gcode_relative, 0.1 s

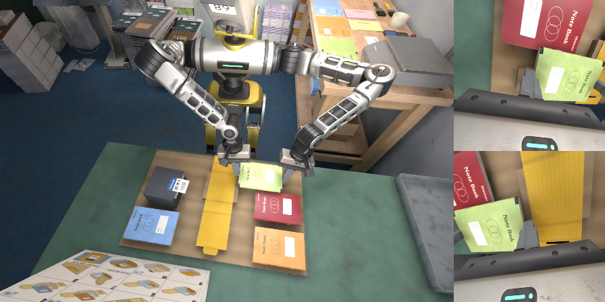R 426 45 63, 21 15 -97, -2 -99 -16, 0. L 437 225 65, 20 -17 -97, -8 -98 16, 0. Base. Camera 847 43 790, -58 -5 -81, -9 100 0

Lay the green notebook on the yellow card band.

T1 G91 G1 X6.1 Y-19.7 Z-0.1
T2 G91 G1 X6.6 Y-19.8 Z0.0 A0.0 B0.0 C0.0 S0.4
